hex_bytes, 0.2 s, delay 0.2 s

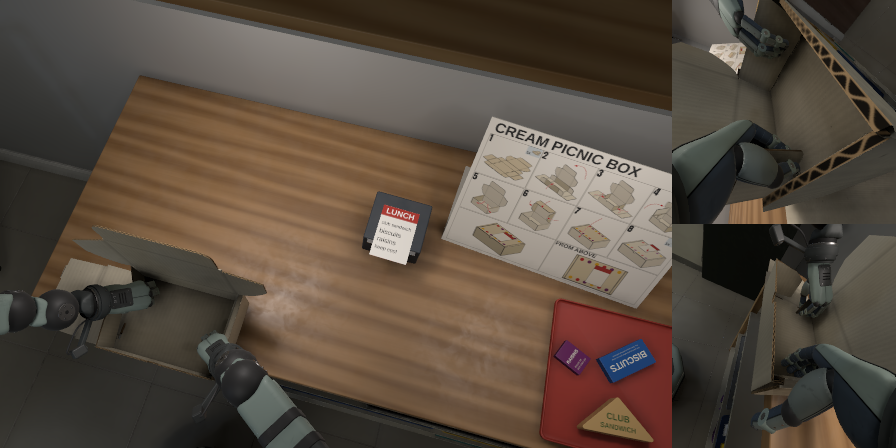R -222 1049 126, 2 98 -20, -64 16 75, 68, tips 12 -1 105, 18 80 105, 3 80 105, -11 82 102. L -390 1076 266, -4 95 32, -98 2 -18, 0, tips 13 -32 104, 17 -41 104, 3 -41 103, -10 -41 101. Base. Camera 1952, 0 93 37, 100 0 0

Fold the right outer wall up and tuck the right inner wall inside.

7B67E481A7AE8A35A7DCC8037F47D38017E17EA8017E07F48027D27FD800800800800800800FF9800800800800800800800800800800800800800800800
